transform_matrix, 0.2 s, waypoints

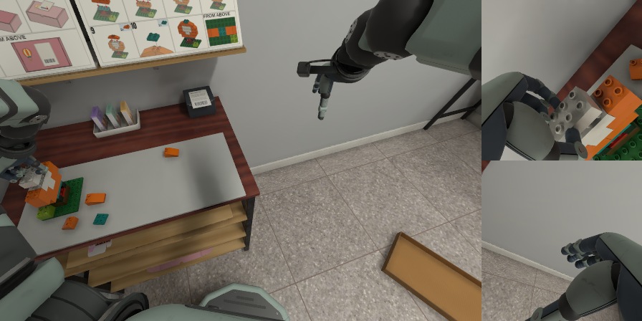R 550 -116 1104, 0 0 -100, 100 0 0, 81, tips 13 -10 103, 18 89 104, 3 90 105, -11 90 102. L 348 608 937, 0 0 -100, 44 -90 -1, 16, tips 14 -19 91, 14 -58 92, 5 -38 53, -9 -36 46. Base. Camera 128 12 1398, 60 8 -79, 14 -99 0
right matrix: 0.000 1.000 -0.002 0.550 1.000 0.000 -0.001 -0.116 -0.001 -0.002 -1.000 1.104; gripper: 0.081; thumb: 0.013 -0.010 0.103; index: 0.018 0.089 0.104; middle: 0.003 0.090 0.105; ring: -0.011 0.090 0.102
left matrix: 0.896 0.444 -0.005 0.348 0.444 -0.896 0.004 0.608 -0.002 -0.006 -1.000 0.937; gripper: 0.016; thumb: 0.014 -0.019 0.091; index: 0.014 -0.058 0.092; middle: 0.005 -0.038 0.053; ring: -0.009 -0.036 0.046
base: 0.000 0.000 0.000

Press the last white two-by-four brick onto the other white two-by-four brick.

right matrix: 0.000 1.000 -0.002 0.550 1.000 0.000 0.001 -0.116 0.001 -0.002 -1.000 1.104
left matrix: 0.899 0.437 0.010 0.347 0.437 -0.899 0.006 0.608 0.012 -0.001 -1.000 0.933; gripper: 0.001; thumb: 0.015 -0.032 0.086; index: 0.016 -0.045 0.085
